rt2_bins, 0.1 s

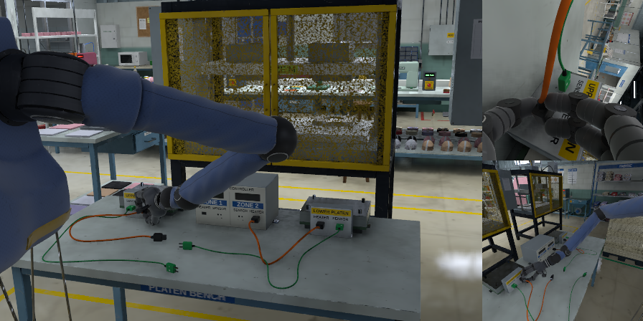R 825 10 67, 57 74 -34, 7 37 93, 9, tips 0 -42 174, 15 -11 158, -15 -10 156. Base. Camera -834 -929 700, 92 30 -24, 31 -95 -3

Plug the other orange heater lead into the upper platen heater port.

0 129 128 129 128 128 128 255 128 128 128 128 128 128 128 128 128 128 128 128
